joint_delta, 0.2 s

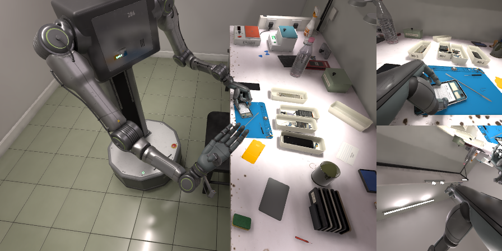R joints 36 1 50 142 -77 83, 736 -55 1074, 19 11 97, 6 99 -12, 114, tips 18 -44 125, 25 155 125, 5 154 126, -15 155 122, -37 148 100. L joints -8 23 113 4 -56 78, 553 412 770, 51 -37 -78, -59 -81 0, 23, tips 20 -29 148, 20 -85 149, 8 -54 74, -12 -51 67, -26 -50 60. Torso joints 753. Camera 912 -457 1658, -44 47 -77, 74 67 -1

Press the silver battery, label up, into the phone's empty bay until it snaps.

R502500497500500499500t499500500i500499500m500500500r500501500l499501498 L503496492502493498485t499480495i501519496m500500501r499500501l500500500 T499
